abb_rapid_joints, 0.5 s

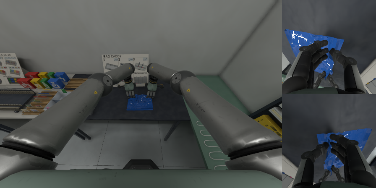R joints 86 -8 -144 28 -53 54 -36, 669 -76 787, -15 13 -98, -99 0 15, 0, tips 0 -9 144, 23 11 147, 0 8 146, -23 10 147. L joints 85 -9 -146 24 -53 57 -38, 672 80 786, -16 -14 -98, 99 -1 -16, 0, tips 0 9 144, 23 -11 147, 0 -8 146, -23 -10 147. Torso joints 706. Base. Head 0 49. Camera 135 0 1430, 66 0 -76, 0 -100 0
T_ROB_R: MoveAbsJ [86.4,-7.8,-144.0,27.7,-52.9,54.1,-36.3], vmax, fine, tool0;
T_ROB_R: g_MoveTo 0.0;
T_ROB_R: Set_thumb [0.0,-9.4,144.4];
T_ROB_R: Set_index [23.0,11.1,146.8];
T_ROB_R: Set_middle [0.0,7.9,146.2];
T_ROB_R: Set_ring [-23.0,9.8,146.5];
T_ROB_L: MoveAbsJ [85.0,-8.7,-146.2,24.0,-52.7,57.4,-38.0], vmax, fine, tool0;
T_ROB_L: g_MoveTo 0.0;
T_ROB_L: Set_thumb [0.0,9.3,144.5];
T_ROB_L: Set_index [23.0,-11.4,146.8];
T_ROB_L: Set_middle [0.0,-7.7,146.0];
T_ROB_L: Set_ring [-23.0,-9.7,146.7];
Set_torso [706.0];
Set_base [0.0,0.0,0.0];
Set_head [0.0,48.8];

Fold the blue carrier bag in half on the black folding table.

T_ROB_R: MoveAbsJ [86.2,-7.7,-143.6,27.4,-52.4,53.8,-36.5], vmax, fine, tool0;
T_ROB_R: g_MoveTo 13.0;
T_ROB_R: Set_thumb [0.0,-18.4,145.4];
T_ROB_R: Set_index [23.0,15.1,146.8];
T_ROB_R: Set_middle [0.0,16.9,147.2];
T_ROB_R: Set_ring [-23.0,14.8,146.5];
T_ROB_L: MoveAbsJ [85.9,-7.8,-145.9,26.6,-50.8,56.0,-36.2], vmax, fine, tool0;
T_ROB_L: g_MoveTo 12.8;
T_ROB_L: Set_thumb [0.0,18.3,145.5];
T_ROB_L: Set_index [23.0,-15.4,146.8];
T_ROB_L: Set_middle [0.0,-16.7,147.0];
T_ROB_L: Set_ring [-23.0,-15.7,146.7];
Set_torso [706.9];
